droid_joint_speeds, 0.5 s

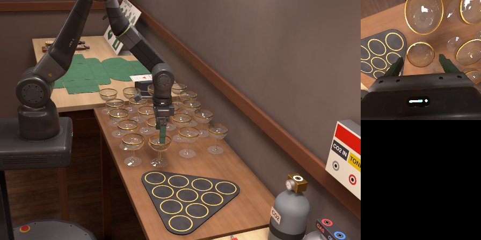R joints 3 39 97 0 44 -3, 500 -91 131, 0 0 -100, 0 100 0, 96. Torso joints 484. Base. Camera 288 -1489 908, 18 87 -45, 98 -17 6

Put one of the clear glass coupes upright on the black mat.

[0.00, 0.11, 0.03, 0.01, -0.15, -0.01, 0.30, 0.000, 0.000, 0.000, 0.000]
